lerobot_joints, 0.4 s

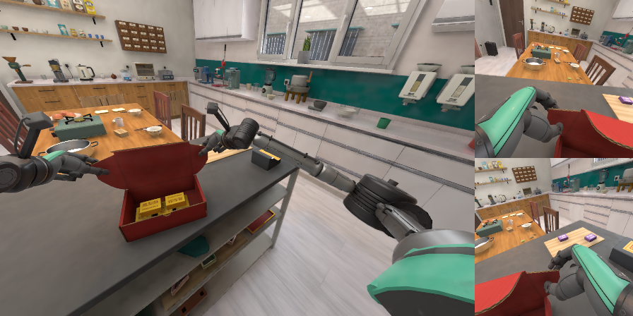R joints 66 50 -52 105 42 -59 95, 641 -152 176, 37 60 -71, 86 -50 2, 24, tips 15 27 125, 24 66 126, 6 66 125, -10 40 66, -21 39 60. L joints 44 27 -19 107 28 -74 74, 634 148 174, 37 -61 -70, -86 -51 -1, 23, tips 15 -28 125, 23 -66 125, 6 -66 126, -10 -40 66, -22 -39 59. Torso joints 238. Base. Head -25 25. Camera 143 -39 461, 76 -38 -53, -42 -91 6
{"right_j1.pos": 66.2, "right_j2.pos": 50.4, "right_j3.pos": -51.9, "right_j4.pos": 105.0, "right_j5.pos": 41.7, "right_j6.pos": -59.5, "right_j7.pos": 95.4, "right_grip.pos": 25, "right_thumb_x.pos": 15.3, "right_thumb_y.pos": 26.8, "right_thumb_z.pos": 124.8, "right_index_x.pos": 23.6, "right_index_y.pos": 65.9, "right_index_z.pos": 125.6, "right_middle_x.pos": 6.4, "right_middle_y.pos": 66.0, "right_middle_z.pos": 125.5, "right_ring_x.pos": -10.1, "right_ring_y.pos": 40.3, "right_ring_z.pos": 66.4, "right_little_x.pos": -21.5, "right_little_y.pos": 38.9, "right_little_z.pos": 59.6, "left_j1.pos": 43.8, "left_j2.pos": 27.2, "left_j3.pos": -18.7, "left_j4.pos": 106.8, "left_j5.pos": 27.7, "left_j6.pos": -74.5, "left_j7.pos": 73.9, "left_grip.pos": 24, "left_thumb_x.pos": 15.2, "left_thumb_y.pos": -27.9, "left_thumb_z.pos": 124.6, "left_index_x.pos": 23.3, "left_index_y.pos": -66.1, "left_index_z.pos": 125.4, "left_middle_x.pos": 6.0, "left_middle_y.pos": -65.8, "left_middle_z.pos": 125.6, "left_ring_x.pos": -9.8, "left_ring_y.pos": -40.2, "left_ring_z.pos": 66.0, "left_little_x.pos": -21.5, "left_little_y.pos": -39.0, "left_little_z.pos": 59.5, "t1.pos": 237.6, "forward.pos": 0.0, "left.pos": 0.0, "turn_left.pos": 0.0, "pan.pos": -25.0, "tilt.pos": 25.0}

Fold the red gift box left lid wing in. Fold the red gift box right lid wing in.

{"right_j1.pos": 66.2, "right_j2.pos": 50.4, "right_j3.pos": -51.9, "right_j4.pos": 105.0, "right_j5.pos": 41.7, "right_j6.pos": -59.5, "right_j7.pos": 95.4, "right_grip.pos": 8, "right_thumb_x.pos": 15.4, "right_thumb_y.pos": 35.7, "right_thumb_z.pos": 124.7, "right_index_x.pos": 23.6, "right_index_y.pos": 56.5, "right_index_z.pos": 125.7, "right_middle_x.pos": 6.4, "right_middle_y.pos": 57.5, "right_middle_z.pos": 125.5, "right_ring_x.pos": -10.2, "right_ring_y.pos": 40.4, "right_ring_z.pos": 66.8, "right_little_x.pos": -21.5, "right_little_y.pos": 39.0, "right_little_z.pos": 60.2, "left_j1.pos": 43.8, "left_j2.pos": 27.2, "left_j3.pos": -18.7, "left_j4.pos": 106.8, "left_j5.pos": 27.7, "left_j6.pos": -74.5, "left_j7.pos": 73.9, "left_grip.pos": 8, "left_thumb_x.pos": 15.3, "left_thumb_y.pos": -36.1, "left_thumb_z.pos": 124.5, "left_index_x.pos": 23.3, "left_index_y.pos": -58.1, "left_index_z.pos": 125.4, "left_middle_x.pos": 6.0, "left_middle_y.pos": -60.0, "left_middle_z.pos": 125.3, "left_ring_x.pos": -9.9, "left_ring_y.pos": -40.1, "left_ring_z.pos": 66.6, "left_little_x.pos": -21.3, "left_little_y.pos": -39.1, "left_little_z.pos": 59.5, "t1.pos": 237.6, "forward.pos": 0.1, "left.pos": 0.1, "turn_left.pos": 0.0, "pan.pos": -25.0, "tilt.pos": 25.0}
